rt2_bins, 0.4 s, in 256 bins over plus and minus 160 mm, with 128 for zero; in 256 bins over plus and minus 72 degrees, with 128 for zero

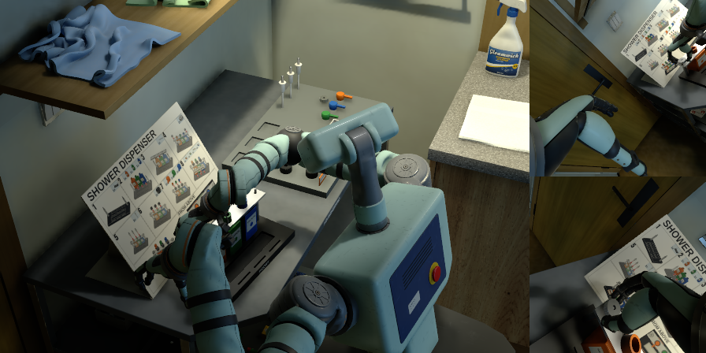R 473 102 125, -1 -1 -100, 94 33 -2, 29, tips 12 18 105, 20 60 105, 5 61 105. L 302 383 315, 0 0 -100, -100 0 0, 81, tips 13 10 103, 18 -89 104, 3 -90 105. Base. Camera -395 1083 1329, 44 -65 -61, -84 -55 -2

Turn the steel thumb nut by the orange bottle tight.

0 128 128 128 128 128 208 185 128 131 128 128 125 128 128 124 128 128 128 128 128 128 128 0 128 128 128 128 128 128 128 128 128 128 128 128
